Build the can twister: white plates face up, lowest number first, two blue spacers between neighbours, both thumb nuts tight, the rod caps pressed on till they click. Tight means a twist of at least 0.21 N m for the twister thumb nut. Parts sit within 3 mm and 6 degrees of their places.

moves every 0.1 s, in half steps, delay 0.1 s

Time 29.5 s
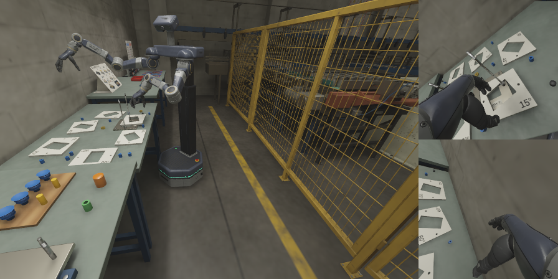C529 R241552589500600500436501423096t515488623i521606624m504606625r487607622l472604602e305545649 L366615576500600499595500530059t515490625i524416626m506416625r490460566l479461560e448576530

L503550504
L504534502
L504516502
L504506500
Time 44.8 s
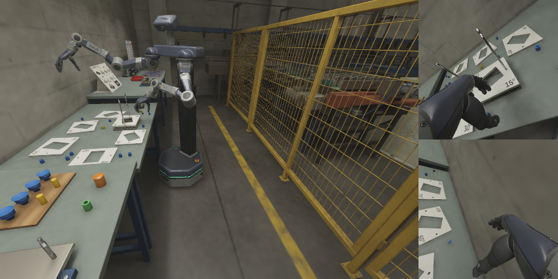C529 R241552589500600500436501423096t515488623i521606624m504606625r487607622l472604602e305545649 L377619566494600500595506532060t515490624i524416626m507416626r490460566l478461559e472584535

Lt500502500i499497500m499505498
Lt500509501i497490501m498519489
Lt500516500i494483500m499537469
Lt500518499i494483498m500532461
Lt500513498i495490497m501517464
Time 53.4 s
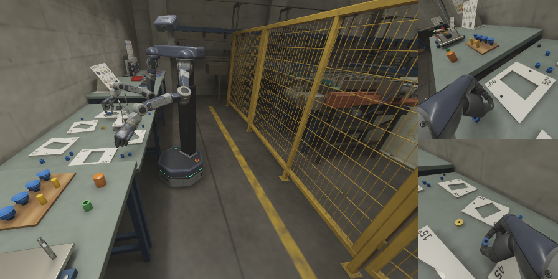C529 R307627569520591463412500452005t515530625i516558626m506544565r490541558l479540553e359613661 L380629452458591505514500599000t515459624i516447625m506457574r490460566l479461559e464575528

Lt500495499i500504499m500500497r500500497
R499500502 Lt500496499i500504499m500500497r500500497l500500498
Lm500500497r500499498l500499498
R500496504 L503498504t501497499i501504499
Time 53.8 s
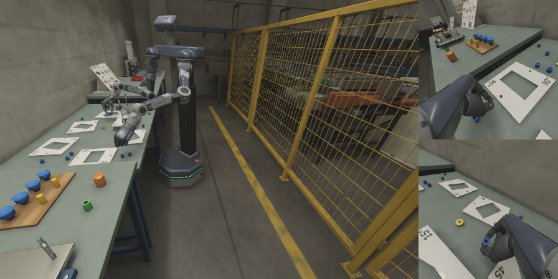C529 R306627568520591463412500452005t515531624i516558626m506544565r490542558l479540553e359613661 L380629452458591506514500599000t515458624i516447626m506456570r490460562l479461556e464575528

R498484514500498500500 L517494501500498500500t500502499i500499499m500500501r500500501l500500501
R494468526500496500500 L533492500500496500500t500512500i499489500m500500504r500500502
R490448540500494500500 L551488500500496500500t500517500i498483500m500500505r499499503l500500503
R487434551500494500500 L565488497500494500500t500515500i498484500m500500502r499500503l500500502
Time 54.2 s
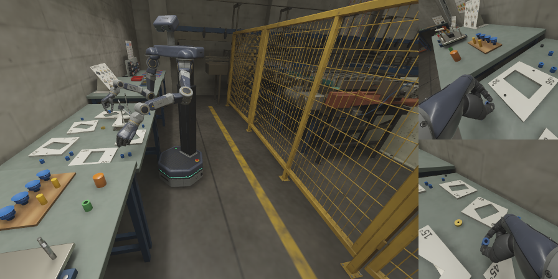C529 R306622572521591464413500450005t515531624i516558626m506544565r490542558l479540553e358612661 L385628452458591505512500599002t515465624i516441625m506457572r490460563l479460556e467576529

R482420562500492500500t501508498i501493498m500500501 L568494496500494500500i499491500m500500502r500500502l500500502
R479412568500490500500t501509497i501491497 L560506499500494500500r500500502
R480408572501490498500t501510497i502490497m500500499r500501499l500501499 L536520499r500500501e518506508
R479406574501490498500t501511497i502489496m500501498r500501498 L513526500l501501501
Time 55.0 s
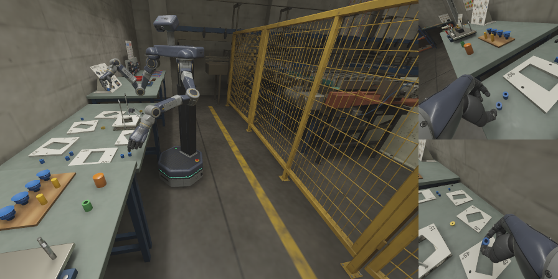C529 R297585601525591467421500439005t516531624i516557626m507545563r490543557l478542551e338603666 L399632450458591503508500600020t515477624i515429626m506457574r490460566l479461560e477579533

R489446541t501513496e455462521
R491462529501496498500t501511497i502489496e468466527
R495480515t501507498i501493498e483480518
Ri501494498m500500501r500500501l501500501
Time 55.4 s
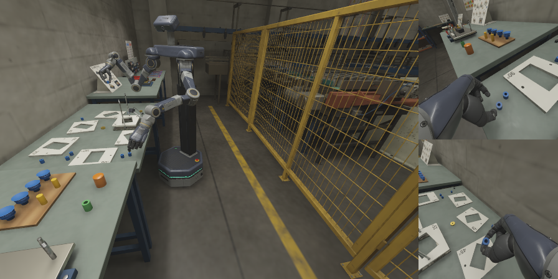C529 R295574609527591468423500436005t516531624i516558626m507545563r490543556l478542551e328595672 L399631450458591503508500600020t515477624i515429626m506457574r490460566l479461560e477579533

Rm500499502l501500502
Rr500500502
Rl500499501 L499502502
L494514504
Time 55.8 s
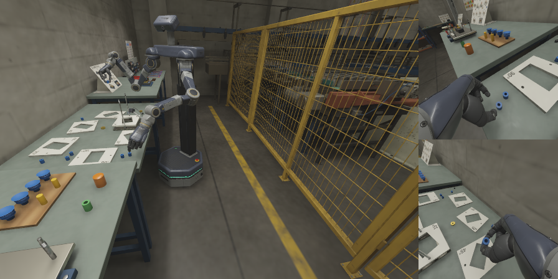C529 R295574609528591468423500436005t516531624i516558626m507544565r490542558l478541552e328594672 L399632450458591503508500600020t515477624i515429626m506457574r490460566l479461560e477579533

L488528503
L484534501
L484536501
L486532502499500502500
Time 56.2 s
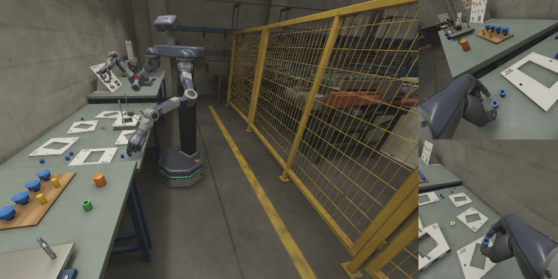C529 R295574609528590468423500436005t516531624i516558626m507544565r490542558l478541553e328594672 L396638451458591503508500600020t515477624i515429626m506457574r490460566l479461560e474581533

L489524504
L495514502
L497506501500500500500
hold
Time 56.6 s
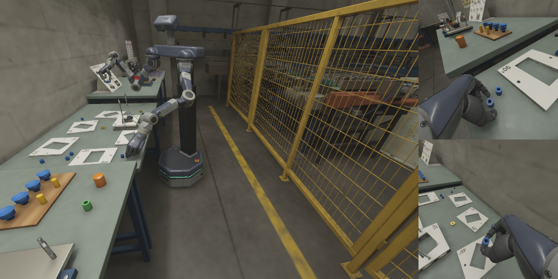C529 R295574609528590468423500436005t516531624i516558626m507544565r490542558l478541553e328594672 L394643451457590503508500600020t515477624i515429625m506457574r490460566l479461560e470582533

L501502503
Lt500499501
hold
Lt500497500i500504500
Lt500494500i500506500
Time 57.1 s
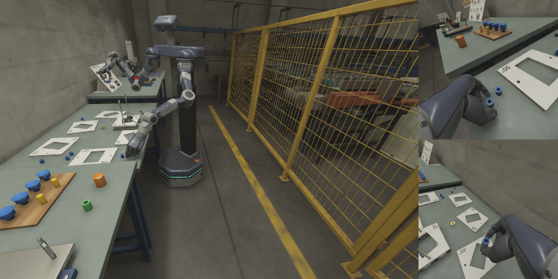C529 R295574609528590468423500436005t516531624i516558626m507544565r490542558l478541553e328594672 L394643451457590503508500600019t515477625i515429626m506457574r490460566l479461560e470582533

Li500506500
Lt500495500i500506500
Lt499494500i500506500
Rt500506499m500500501l501500501 Li501506500
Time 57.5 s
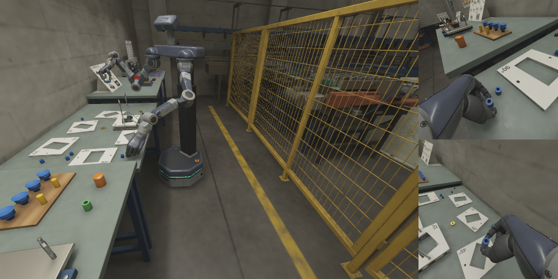C529 R295574609528590467423500436005t516531624i516558626m507544565r490542558l478541553e328594672 L394643451457590504508500600012t516472625i515436626m506457574r490460566l479461560e470582533

Lt499494500i501506500
R502498501 Lt499493499i501506500
Lt499494498i500504498
Lt500490497i501509497m500500498r500500498l500499498
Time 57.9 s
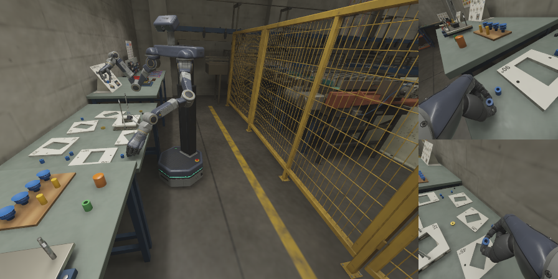C529 R295574609528590467423500436005t516531624i516558626m507544566r490542558l479541553e328594672 L394643451457590504508500600006t516470626i516441626m506457574r490460566l479461560e470582533

Lt500485495i502513495m500500497r500500497l500500497
Lm500500497r500500497l501500497
R504500500499498502500 L502500501t500485495i502513495m500500497r500500497l501500497
R518500489499494502500e499498506 L502480501t500493498m500500497r500500497
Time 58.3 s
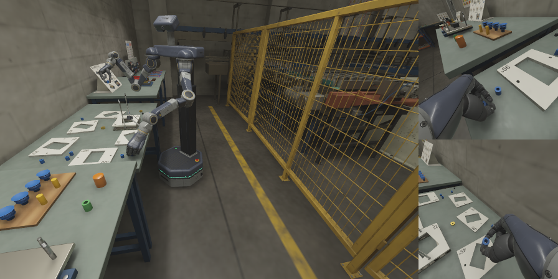C529 R295574609528590468423500436005t516531625i516558626m507544566r490543558l479541553e328594672 L394643451458590504508500600000t516460623i517449623m506456572r490460563l479461557e469582533

R538500476500488500500e496494514 L501458503m500500497r500500497l500500498
R560502462500480500500e492490516 L498444508500502500500t499501502i499498502m500500504r500500505l500500504
R576506450500474500500e494494499 L493442521500506500500t499500502e519480491
R591506437500468500500t500508498i501493498e497500474 L481442542500518500500t500499501i500500501l500500504
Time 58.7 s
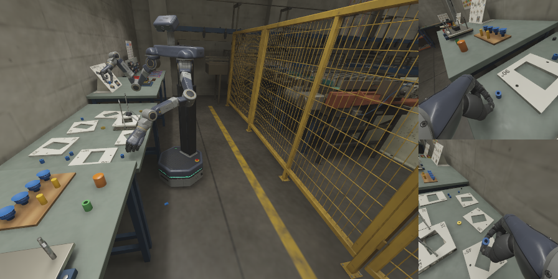C529 R301574605529591470428500431005t516531624i516558626m507544566r490543558l479541553e327593675 L393637451458590503508500600000t516460623i517449623m506456569r490460561l479461555e472581533

R583506440500470500500t500507498i501494498e496502465 L475454550500524500500t500497500i500502500
R545502470 L484478530t501495498i501505498r500500499
R511500494t500508498i501492498l500500499 Lt501490496i502510496m500500497r500500497l500500498
R498498504498500499500t500506498i501493498 Lt500492497i501507497l501500497
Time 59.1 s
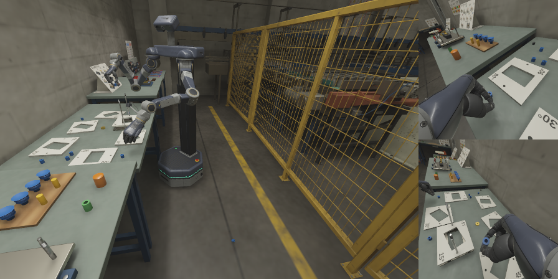C529 R318576593535591477444500417005t516531624i516558626m507544566r490543558l479541553e326593670 L390627459459591508520500598000t515460625i516447625m506456574r490460566l479461559e477578532

Lt500496499i500503499m500500497r500500497
Lm500500497r500500497l501500498
Rl500500501 Lm500500497l500499498
Lt501497499i501503499r500499498
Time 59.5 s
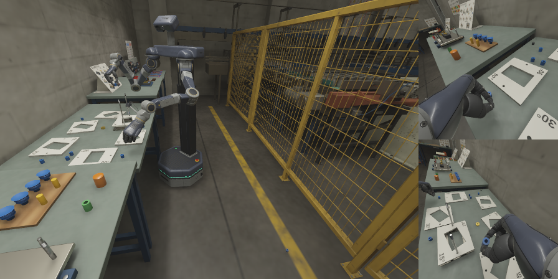C529 R318576593535591476444500417005t515531624i516558626m507544566r490542558l478541553e326593670 L389627459459591508520500598000t515459624i517448625m506456570r490460562l479461556e476578532

hold
hold
L501498503
hold
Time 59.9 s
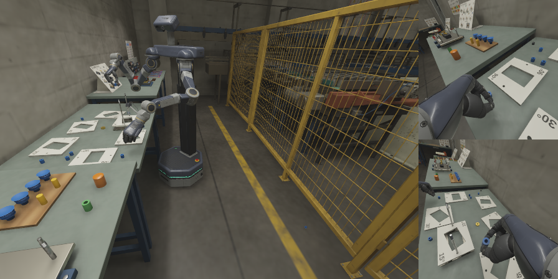C529 R318576593535591476444500417005t515531624i516558626m507544566r490542558l478541553e326593670 L389627459458591508520500598000t515459624i517448625m506456568r490459561l479460555e476578532

hold
hold
hold
Lt500497499
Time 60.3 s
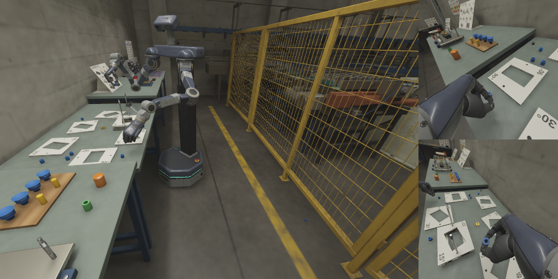C529 R318576593535591476444500417005t515531624i516558626m507544566r490542558l478541553e326593670 L389627459458591508520500598000t515459624i517448625m506456568r490459561l479460555e476578532

hold
hold
hold
hold
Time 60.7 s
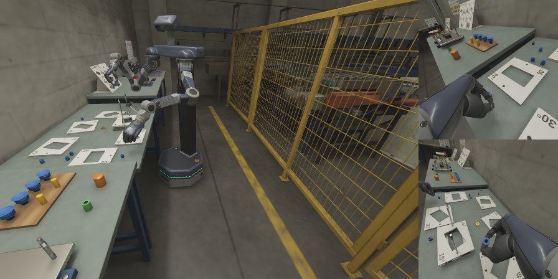C529 R318576593535591476444500417005t515531624i516558626m507544566r490542558l478541553e326593670 L389627459458591508520500598000t515459624i517448625m506456568r490459561l479460555e476578532

L503496484500482500500t500498499i500501500m500500501
L505496465500462500500t500506500i499494501m500500503r500500502l500500502
L507500452500450500500t500514501i498485501m500500505l500502503
Rt501507499l501500500 L506506450500448500500t500517500i498483500m500500505
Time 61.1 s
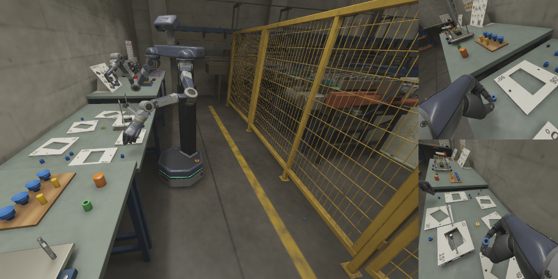C529 R318576593535591476444500417005t515531624i516558626m507544566r490542558l478541553e326593670 L390627454458591501502500600000t515462624i517444626m506456570r490459562l479460556e474578531

L503518466498468499500t500512500m500500502r500500502l500501503
L501528487498488499500m500500501
R504498502 L503522499m500500501r500500502
L504508502r500500502
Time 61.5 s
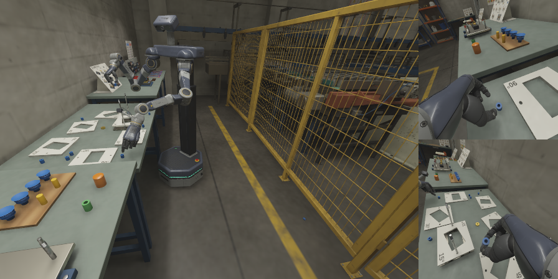C529 R318576593535591476444500417005t516531625i516558626m507544566r490542558l479541553e326593670 L390631447458591492481500598019t515477624i515430626m506456574r490459564l478462559e466578530

hold
L501500503
hold
hold
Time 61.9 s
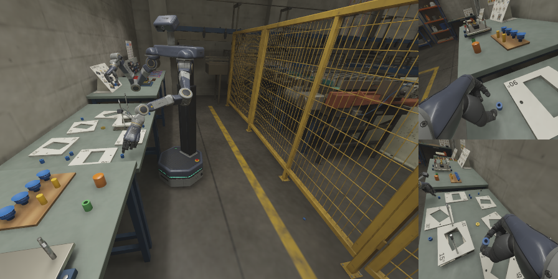C529 R318576593535591476444500417005t516531625i516558626m507544566r490542558l479541553e326593670 L390632447458591492481500598020t515477624i515429626m506456574r490459566l478461560e466579531

L495512502e489494495
L487528500
L483534499
L485534500
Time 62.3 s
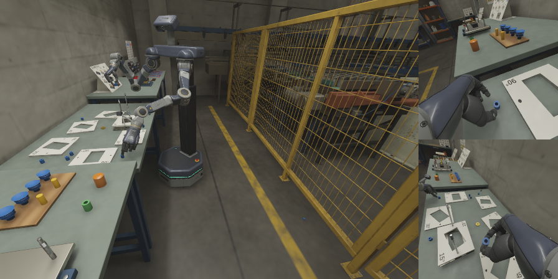C529 R318576593535591476444500417005t516531625i516558626m507544566r490542558l479541553e326593670 L388636447459591492481500598020t515477624i515429626m506456574r490459566l478461560e463578530

L487530500
L488524501
L495514502
L499504502
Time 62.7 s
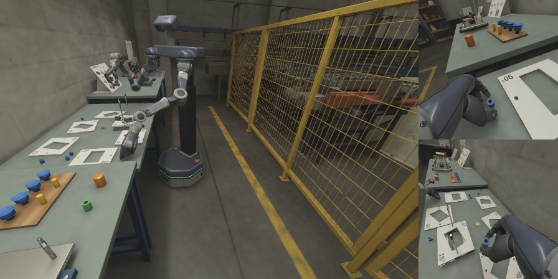C529 R318576593535591476444500417005t516531625i516558626m507544566r490542558l479541553e326593670 L385643446459591492482500598020t515477624i515429626m506456574r490459566l478461560e458580531

Lt500499500
L500502500
hold
hold
Lt500496500i500504500
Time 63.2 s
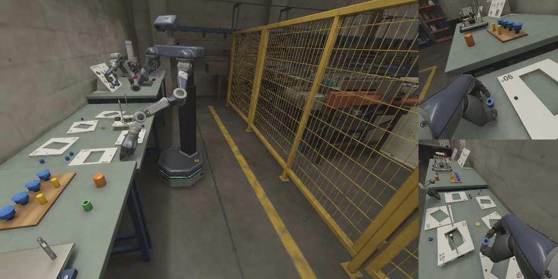C529 R318576593535591476444500417005t516531625i516558626m507544566r490542558l479541553e326593670 L385643446458591492481500598020t515477624i515429626m506456574r490459566l478461560e457579531

Lt500495500i500506500
hold
Lt499496500i500506500
Lt499496500i500506500
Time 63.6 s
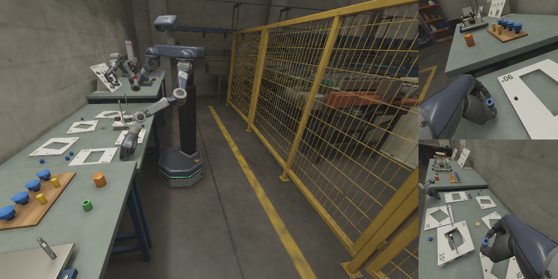C529 R318576593535591476444500417005t516531625i516558626m507544566r490542558l479541553e326593670 L385643446458591492481500598013t516473624i515434626m506456574r490459566l478461560e456579531

Lt499496500i500507500
Lt500496500i501507500
Lt499495500i501507500
Lt500498500i501504499
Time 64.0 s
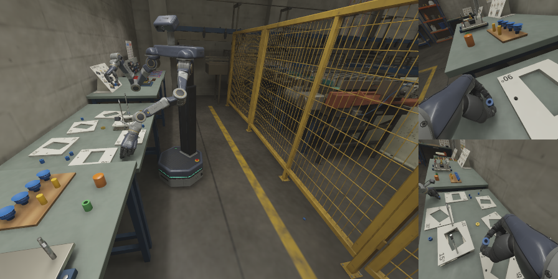C529 R318576593535591476444500417005t516531625i516558626m507544566r490542558l479541553e326593670 L385643446458591492481500598007t516470625i516441626m506456574r490459566l478461560e456579531

Lt500493498i501507497m500500499r500500499l501499499
Lt500489496i502512495m500500497r500500497l501500497
Lt500486495i502513495l501500497
R504500500 L501498503m500500497r500500497l501500497
